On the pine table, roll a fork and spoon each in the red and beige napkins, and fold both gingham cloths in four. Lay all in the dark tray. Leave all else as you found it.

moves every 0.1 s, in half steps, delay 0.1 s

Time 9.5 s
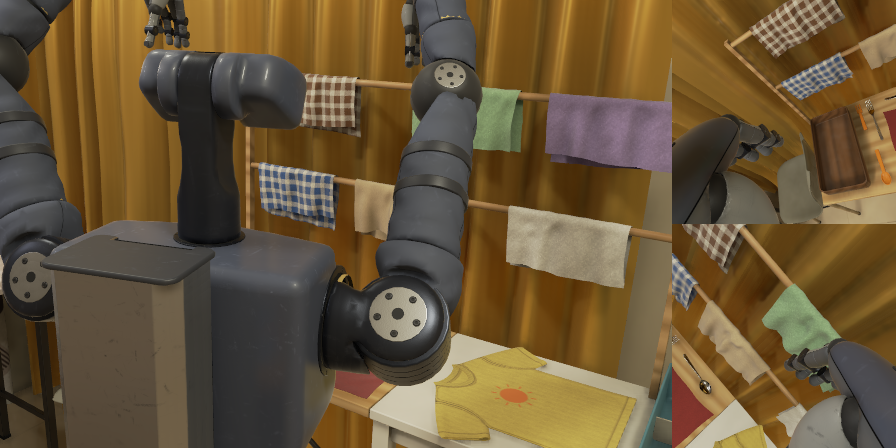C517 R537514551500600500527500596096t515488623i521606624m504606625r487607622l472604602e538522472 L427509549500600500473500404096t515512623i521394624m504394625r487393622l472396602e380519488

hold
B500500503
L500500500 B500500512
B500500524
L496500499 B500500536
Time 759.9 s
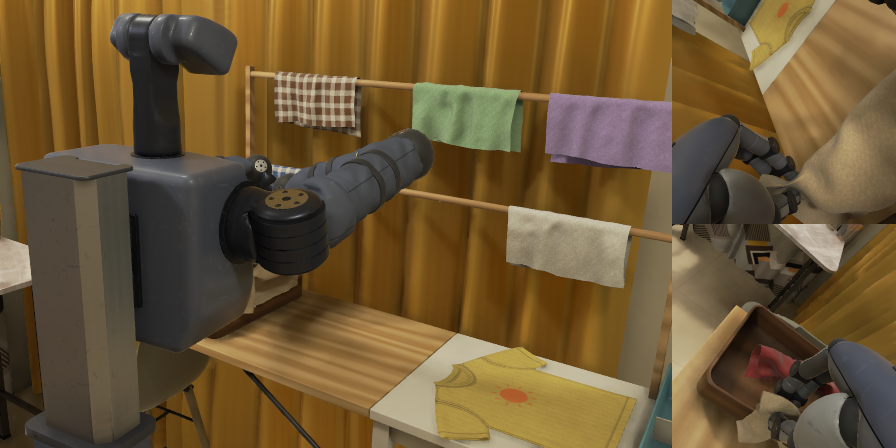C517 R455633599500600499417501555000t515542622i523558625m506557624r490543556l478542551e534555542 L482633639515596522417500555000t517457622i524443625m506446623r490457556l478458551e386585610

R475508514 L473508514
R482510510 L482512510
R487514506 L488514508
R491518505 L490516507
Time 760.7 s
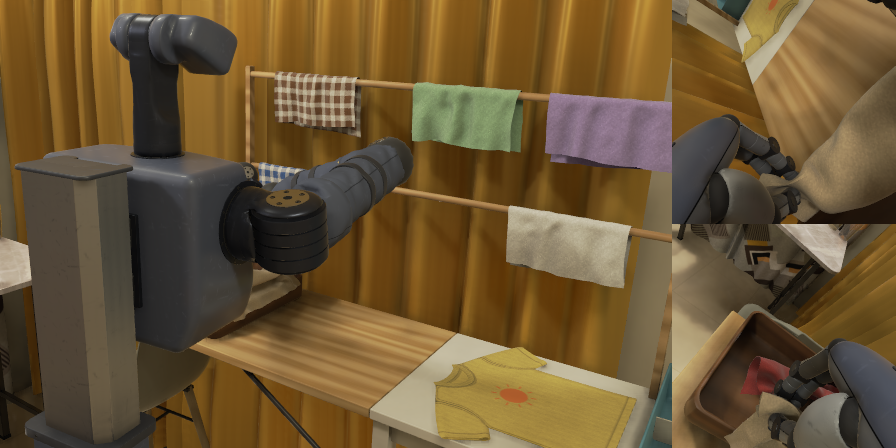C517 R447640603500600500416500555000t515542622i523558625m506557624r490543556l478542551e527561548 L473640643515597522417500555000t517457622i524443625m506446623r490457556l478458551e381589609

R492522502 L491522505500498500500e496506499
R491522505500498500500 L490522507
R490520507e488514508 L488520508
R490518507500498500500e486510508 L486520508500498500500
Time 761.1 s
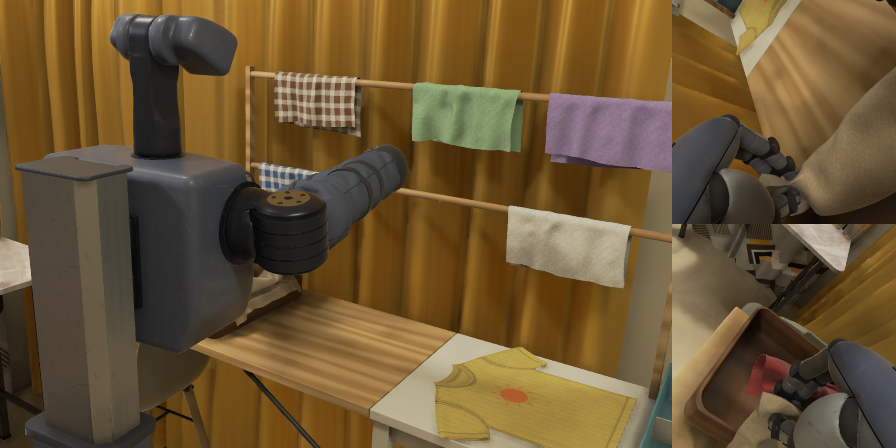C517 R445645604500600500416500554000t515542622i523558625m506557624r490543556l478542551e525564549 L471645645514597522416500554000t517457622i524443625m506446623r490457556l478458551e380590609

R490520507 L484520509
R487520506 L484518509500498500500
R486518508500498500500 L486518508
R488518508 L486518510500498500500
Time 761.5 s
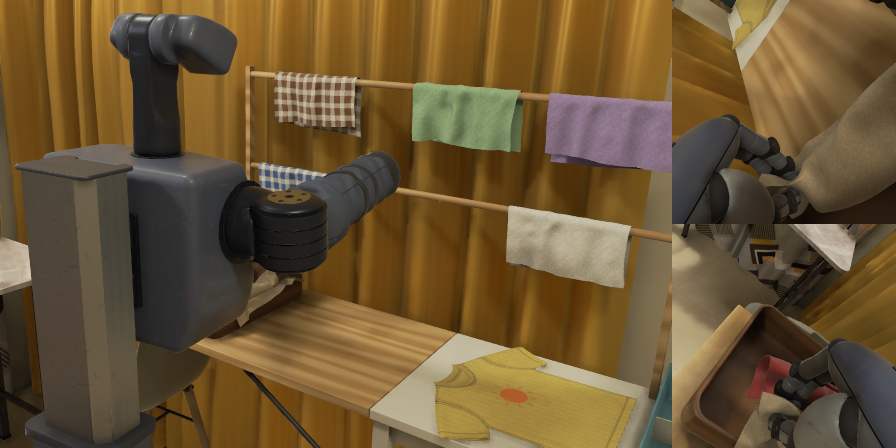C517 R443650606500600500415500553000t515542622i523558625m506557624r490543556l478542551e521568551 L468649647514597522415500553000t517457622i524443625m506446623r490457556l478458551e379592608

R488516508501498502500 L485518511
R488516508 L484516509500498500500
R490516507500498500500 L486516508500498500500
R490518507e492534502 L486516510500498500500
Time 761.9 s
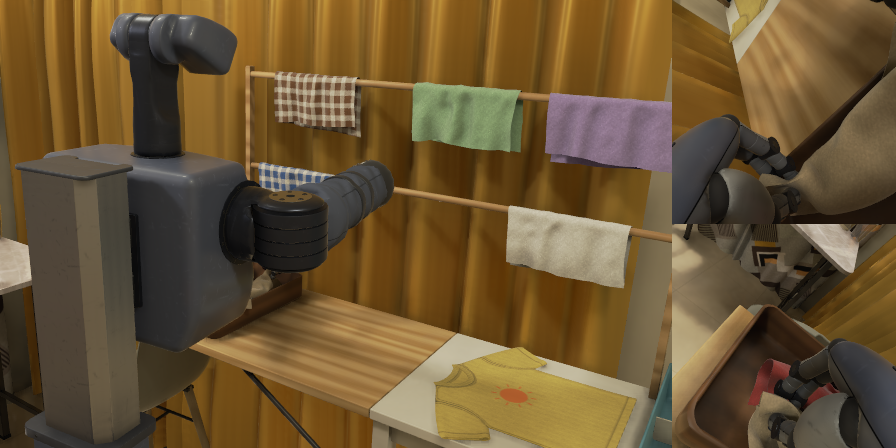C517 R440653608500600500415500552000t515542622i523558625m506557624r490543556l478542551e519572553 L465653649513597522414500552000t517457622i524443625m506446623r490457556l478458551e378594607

R488518508502498499500e490534503 L486518510500498500500
R488518508502498499500e492530500 L486518508500498500500
R490516507500498500500e492532500 L486518508
R490516507500498500500e490532501 L486516508498498501500
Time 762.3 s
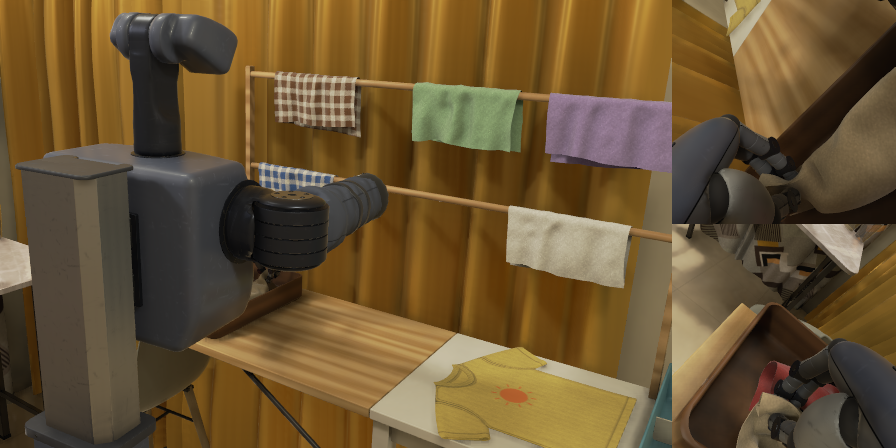C517 R437658610500600500414500550000t515542622i523558625m506557624r490543556l478542551e517579553 L462657651513597522414500550000t517457622i524443625m506446623r490457556l478458551e377595607

R490516507500498500500e486530502 L486514508498496501500
R489514505500498500500e486526502 L488514508
R491512505500498500500e491524498 L490512507501498502500
R495508504e497518497 L493508504
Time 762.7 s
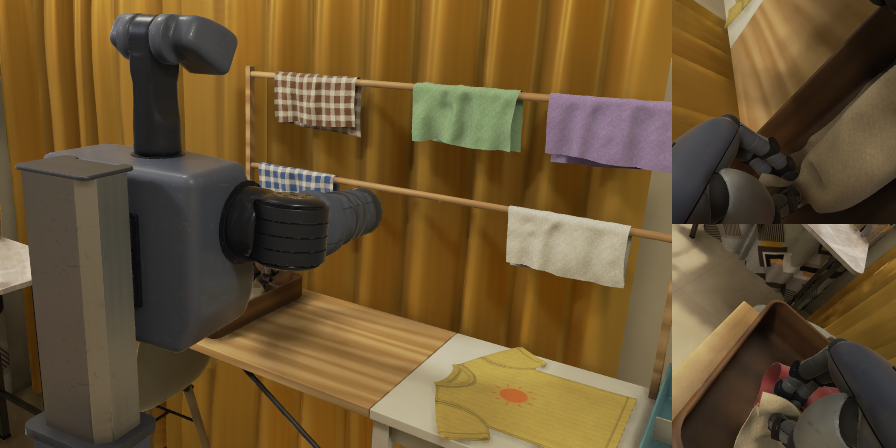C517 R435661611500600500413500549000t515542622i523558625m506557624r490543556l478542551e514586553 L459661653512597521413500549000t516457622i524443625m506446623r490457556l478458551e376597606

R499506502e496516499 L495506504
Re499510498
hold
hold
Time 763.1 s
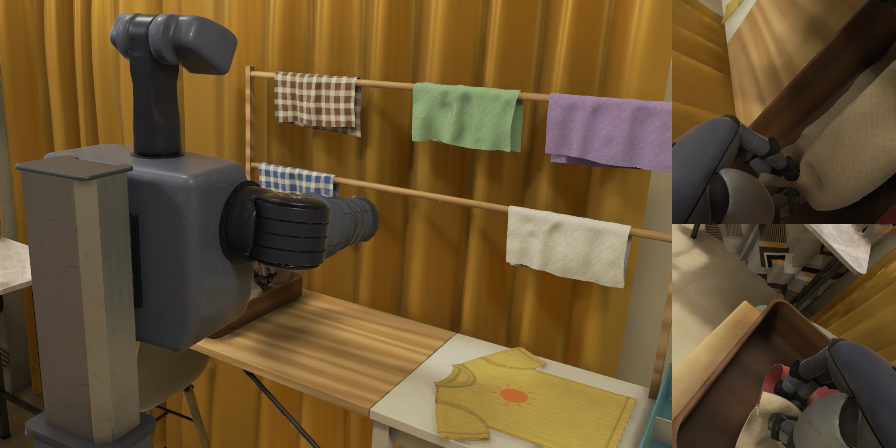C517 R434663612500600500413500549000t515542622i523558625m506557624r490543556l478542551e513590553 L457663654512597522412500548000t516457622i524443625m506446623r490457556l478458551e377598606

hold
R500504500 L500504500
R498508499e499516496 L499510502
R498514499e498526494 L497516505
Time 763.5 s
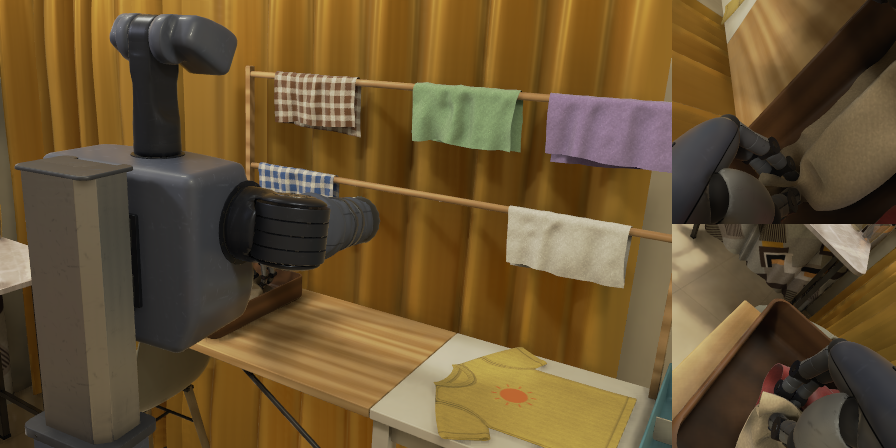C517 R434663612500600500413500549000t515542622i523558625m506557624r490543556l478542551e513590553 L457663654512597522412500548000t516457622i524443625m506446623r490457556l478458551e377598606

R498516501e498524494 L497518505
R498514499e498522494 L497516505
R498510499e498518494 L499512504
hold
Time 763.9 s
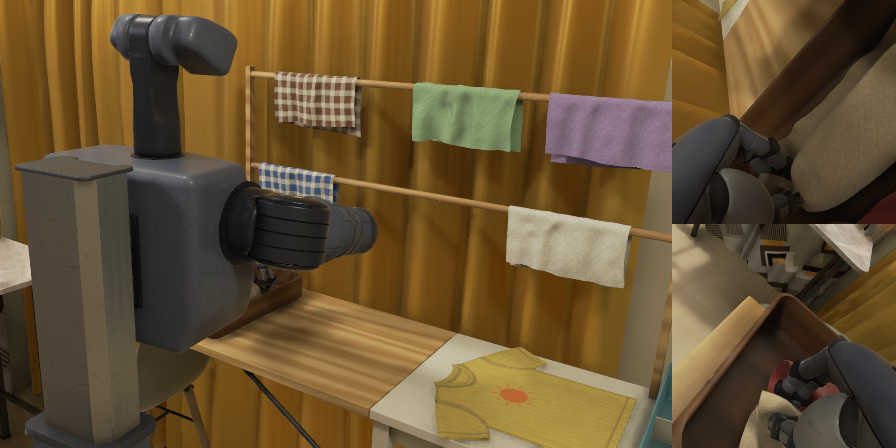C517 R433666612500600500413500549000t515542622i523558625m506557624r490543556l478542551e513595552 L457666655512597522412500548000t516457622i524443625m506446623r490457556l478458551e378600606

hold
hold
hold
Rt501510496m500495498 Lt500490496i498508497m500503499
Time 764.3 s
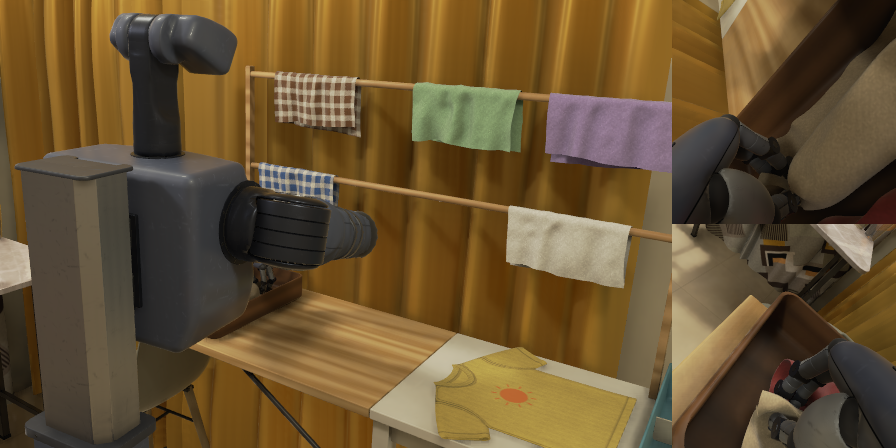C517 R434667612500600500413500549000t515542622i523558625m506557624r490543556l478542551e513596551 L457667656512597522412500548000t516457622i524443625m506446623r490457556l478458551e379600606

R499500498500498500500t501501499i500500499m500501499r500498502l501499503 Lt500500499i499501499m500496500r500501502l501501502
Rt500488502i501508500m501509501r500498506e501512496 Lt499513502i500491500m500488502r500502506l500501504
Rt500481502i501513500m500513501l501498507 Lt499520502i500487500m500484502l501502508
Rt499481502i501512501m500512501r500499505l500499504 Lt499520502i501487501m500486502r500501504
